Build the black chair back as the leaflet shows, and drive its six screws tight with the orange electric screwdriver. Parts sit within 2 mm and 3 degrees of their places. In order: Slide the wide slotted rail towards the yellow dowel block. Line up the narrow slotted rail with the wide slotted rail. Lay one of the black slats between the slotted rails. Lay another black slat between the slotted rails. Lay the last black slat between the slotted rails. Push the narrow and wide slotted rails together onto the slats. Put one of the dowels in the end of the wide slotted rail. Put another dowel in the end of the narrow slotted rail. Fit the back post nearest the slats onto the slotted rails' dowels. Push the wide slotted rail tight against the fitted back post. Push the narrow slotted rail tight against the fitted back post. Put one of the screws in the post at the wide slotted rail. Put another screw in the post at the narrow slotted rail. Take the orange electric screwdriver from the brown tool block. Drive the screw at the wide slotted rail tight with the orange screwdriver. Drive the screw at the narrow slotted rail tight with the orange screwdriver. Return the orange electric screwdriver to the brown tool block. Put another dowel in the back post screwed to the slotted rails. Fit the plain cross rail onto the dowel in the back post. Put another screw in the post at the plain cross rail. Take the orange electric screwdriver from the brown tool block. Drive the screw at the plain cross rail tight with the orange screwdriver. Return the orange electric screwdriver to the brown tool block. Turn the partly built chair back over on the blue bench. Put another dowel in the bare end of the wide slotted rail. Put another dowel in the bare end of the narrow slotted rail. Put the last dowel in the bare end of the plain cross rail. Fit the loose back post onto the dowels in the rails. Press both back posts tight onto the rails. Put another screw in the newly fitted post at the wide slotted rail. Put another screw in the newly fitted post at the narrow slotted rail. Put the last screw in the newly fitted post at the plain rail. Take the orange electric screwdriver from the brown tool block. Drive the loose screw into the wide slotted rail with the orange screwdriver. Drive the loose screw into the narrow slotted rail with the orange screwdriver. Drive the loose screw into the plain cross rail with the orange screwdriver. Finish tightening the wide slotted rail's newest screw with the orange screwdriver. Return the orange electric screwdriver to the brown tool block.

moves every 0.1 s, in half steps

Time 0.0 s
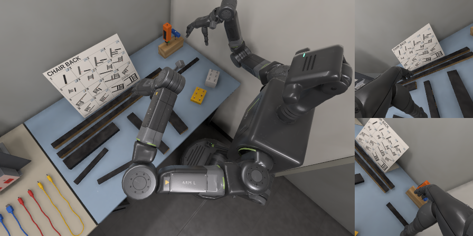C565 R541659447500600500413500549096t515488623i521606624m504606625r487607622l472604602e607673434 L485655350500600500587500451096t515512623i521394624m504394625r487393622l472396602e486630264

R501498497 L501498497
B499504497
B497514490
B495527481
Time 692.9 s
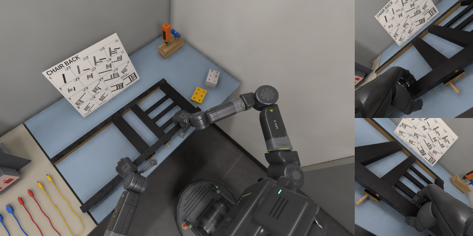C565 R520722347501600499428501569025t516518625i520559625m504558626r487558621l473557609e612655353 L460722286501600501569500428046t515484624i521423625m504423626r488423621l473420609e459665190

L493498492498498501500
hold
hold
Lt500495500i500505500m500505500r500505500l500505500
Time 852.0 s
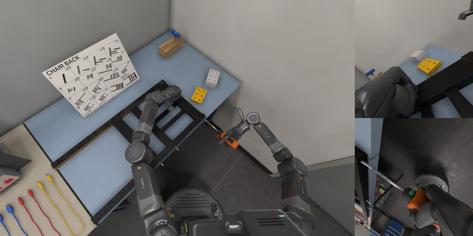C565 R581729324423500436495600506000t516539621i521557622m506544621r488548619l473562608e655700283 L521724393532592521436537432000t521456580i517451625m506456575r490459566l478461560e475683294

R493498509
hold
Li501506498
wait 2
R498500505 Li501507497
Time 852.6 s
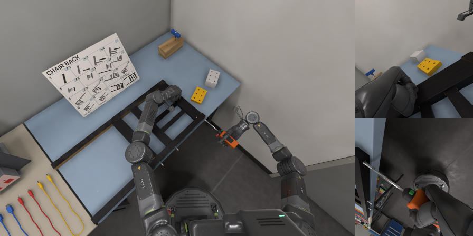C565 R581729325423500436495600506000t516539621i521557622m506544621r488548619l473562608e654700284 L521724393532592521436537432000t521456580i517451625m506456575r490459566l478461560e475683294

R495500509
R493498509
R493498509 Li501506498
R491498510 Li501505498
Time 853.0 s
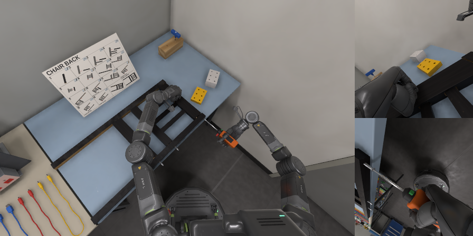C565 R580729326423500437496600505000t516539621i521557622m506544621r488548619l473562608e654700284 L522724393532592521436537432000t521456580i517452624m506456575r490459566l478461560e475683294

Li501504498
R493498509
R493498509 Li501504498
R491498510 Li501503499
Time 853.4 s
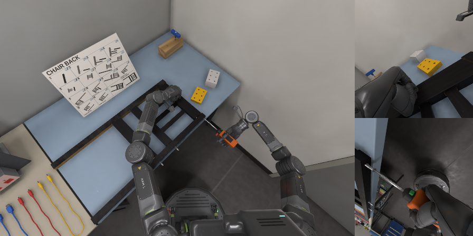C565 R580729326422500437496600506000t516539621i521556622m506544621r488548619l473562608e653700284 L522724393532592521436537432000t521456580i517451625m506456575r490459566l478461560e475683294

hold
R490498508 Li501502499
R489498511
hold
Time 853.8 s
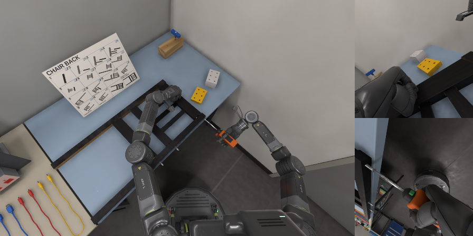C565 R580729326422501437496600506000t516539621i521556622m506544621r488548619l473562608e653700285 L521724393532593521436537432000t521456580i517451625m506456575r490459566l478461560e475683294

Li500502499
hold
R491498510 Li500501499
R489498511
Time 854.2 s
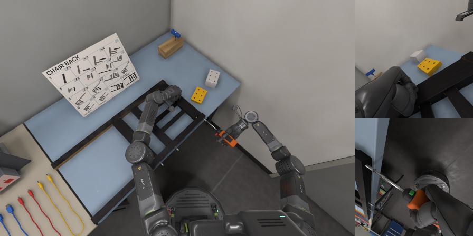C565 R579729326422501437496600506000t515539621i521556622m505544621r488548619l473562608e653700285 L521724393532593521436537432000t521456580i517451625m506456575r490459566l478461560e475683294

Rt502527487
Li500501499
R492498512 Li500501500
R492498512
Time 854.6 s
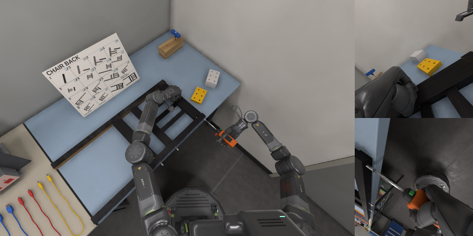C565 R579729327422501437496600506000t516539621i521556622m505544621r488548619l473562608e652700285 L521724393532593521436537432000t521456580i517450625m506456575r490459566l478461560e475683294

hold
hold
Li501503499
Li501504498
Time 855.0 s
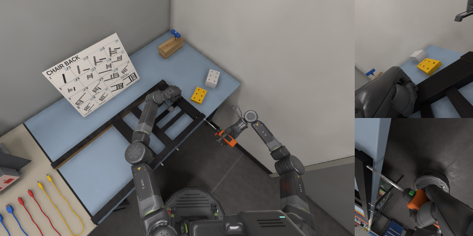C565 R579729327422501437497600506000t516539621i521556622m505544621r488548619l473562608e652700285 L521724393532592521436537432000t521456580i517448626m506456575r490459566l478461560e474683294

Li501505498
Li501503498
Li501505498
Li501506498
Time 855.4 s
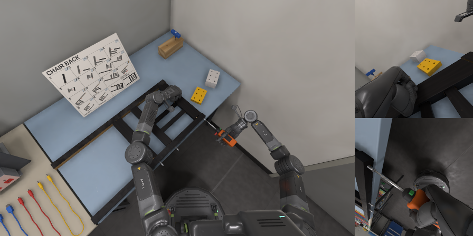C565 R578729327423501437497600506000t516539621i521556622m505544621r488548619l473562608e652699286 L521724393532592521436537432000t521456580i517448625m506456575r490459566l478461560e474683294

hold
Li501507498
Li501507498
Li501508498
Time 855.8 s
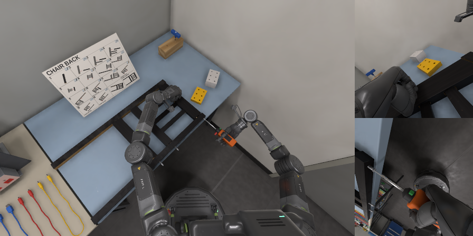C565 R578729327423502437497600506000t516539621i521556622m505544621r488548619l473562608e651699286 L521723393532592521436537432000t521456580i517449625m506456575r490459566l478461560e474683294

hold
hold
Li502509497
hold
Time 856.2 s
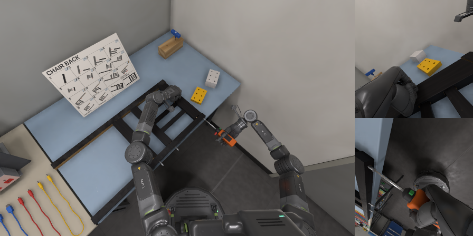C565 R578729327423502437497600506000t516539621i521556622m505544621r488548619l473562608e651699286 L521724393532592521436537432000t521456580i517450625m506456575r490459566l478461560e474683294

hold
hold
hold
hold
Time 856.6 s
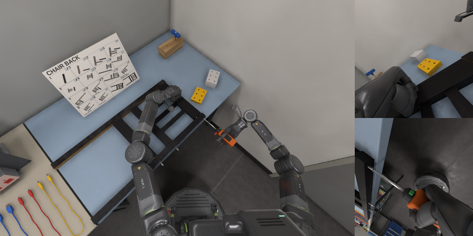C565 R578729327423502436497600506000t516539621i521556622m505544621r488548619l473562608e651699286 L521724393532592521437537432000t521456580i517450625m506456575r490459566l478461560e475683294

R496498506 Li501509497
R493498509
hold
R491498510
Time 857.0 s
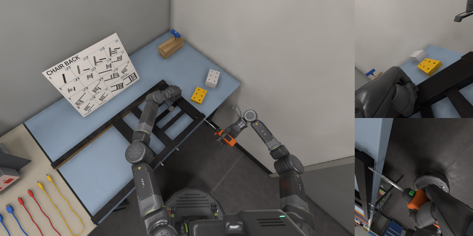C565 R578729327423501436497600506000t516539621i521556622m505544621r488548619l473562608e651699286 L521724393532592521436537432000t521456580i517451625m506456575r490459566l478461560e475683294

hold
R489498511 Li502510496
hold
hold
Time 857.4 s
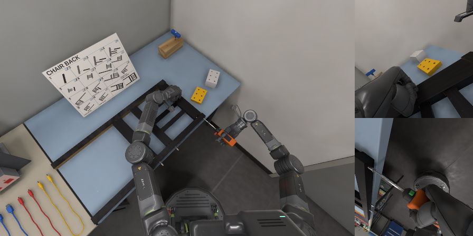C565 R578729328422502437497600506000t516539621i521556622m505544621r488548619l473562608e651699286 L521724393532592521436537432000t521456580i517450625m506456575r490459566l478461560e475683294

R492498512 Li502512495
R492498512 Li502512495
R490498513
hold
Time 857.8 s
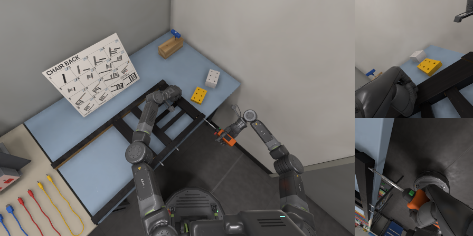C565 R578729328422502437497600507000t516539621i521556622m505544621r488548619l473562608e651699286 L521723393532592521436537432000t521456580i517450625m506456575r490459566l478461560e475683294

Li502513495
hold
hold
R491496510
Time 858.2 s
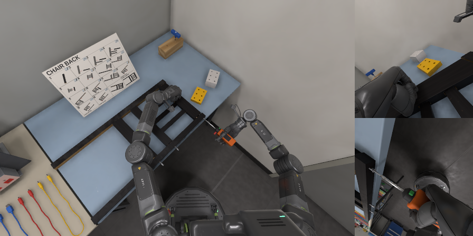C565 R577729328422502437497600507000t516539621i521556622m505544621r488548619l473562608e650699286 L521724393532592521436537432000t521456580i517451625m506456575r490459566l478461560e475683294

R489496511
hold
R491498510
hold
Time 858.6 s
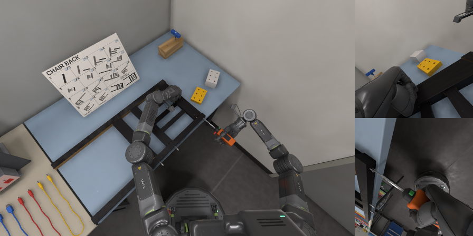C565 R577729329422502437497600507000t516539621i521556622m505544621r488548619l473562608e650699287 L521724393532592521436537432000t521456580i517451625m506456575r490459566l478461560e475683294

R491498510 Li502513495
R491496510
R491496510
hold
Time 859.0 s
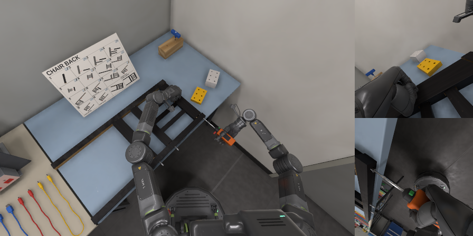C565 R577729329422502437497600507000t516539621i521556622m505544621r488548619l473562608e650699287 L522724393532592521436537432000t521456580i517451625m506456575r490459566l478461560e475683294

R491498510
R489498511
Li502512495
hold
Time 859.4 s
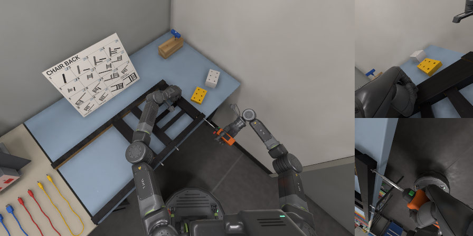C565 R577729329422502437497600507000t516539621i521556622m505544621r488548619l473562608e649699287 L521724393532592521436537432000t521456580i517451625m506456575r490459566l478461560e475683294

R491496510
Li503513494
R491498510 Li503514494
R489498511
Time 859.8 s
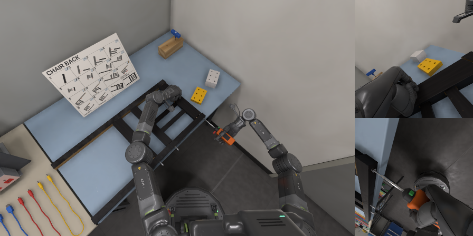C565 R576729329422503437498600507000t516539621i521556622m505544621r488548619l473562608e649699287 L521723393532592521437537432000t521456580i522452625m506456575r490459566l478461560e475683294

Li497513494
Li495510495
Li496509495
R491496510 Li496507496
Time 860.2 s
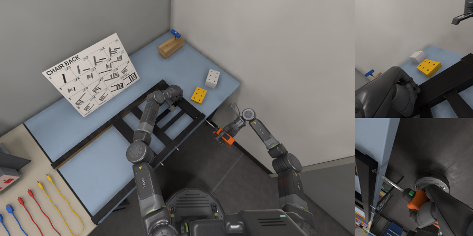C565 R576729330422503437498600507000t516539621i521556622m505544621r488548619l473562608e648699288 L523723393533592520436537433000t521456580i521457623m506456575r490459566l478461560e475683294

R491498510
R489498511 Li499506497
R489498511 Li498508496
Li497506497
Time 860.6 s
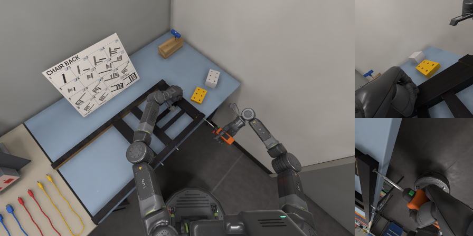C565 R576729330422503437498600507000t516539621i521556622m505544621r488548619l473562608e648699288 L524723392533593519436537433000t521456580i519456623m506456575r490459566l478461560e475683294

Li501507497
R490498508
R489498511 Li500506497
Li499503498
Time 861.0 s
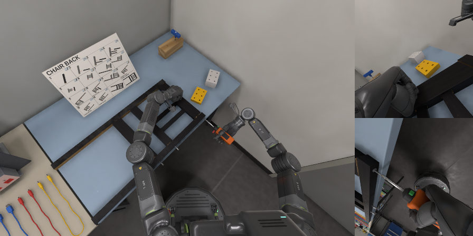C565 R575729331422503437498600507000t516539621i521556622m505544621r488548619l473562608e647698288 L524723392532593519436537433000t521456580i518456623m506456575r490459566l478461560e475683294

Li499503499
R490498508 Li499503499
R489498511
Li498502499
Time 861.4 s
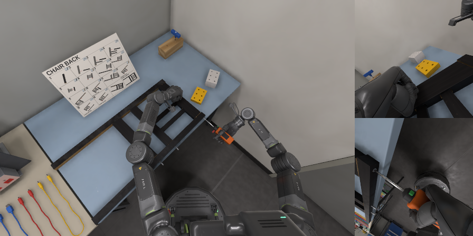C565 R575729331422503437498600507000t516539621i521556622m505544621r488548619l473562608e646698289 L523723392532593519436537433000t521456580i518454624m506456575r490459566l478461560e475683294

Li499503498
R490498508 Li498503499
Li499504498
R488498509 Li499504498
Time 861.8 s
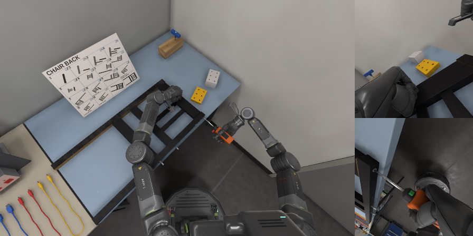C565 R575729331422503437498600508000t516539621i521556622m505544621r488548619l473562608e646698289 L523724392532593520436537433000t521456580i518454624m506456575r490459566l478461560e475683294

hold
Li498502499
R488498509 Li498501499
hold
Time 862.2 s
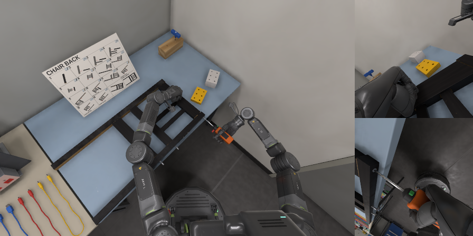C565 R575729331422503437498600508000t516539621i521556622m505544621r488548619l473562608e646698289 L523724392532593520436537433000t521456580i518455624m506456575r490459566l478461560e475683294

Li497501499
Li498503499
R490496508
R488496509 Li498502499
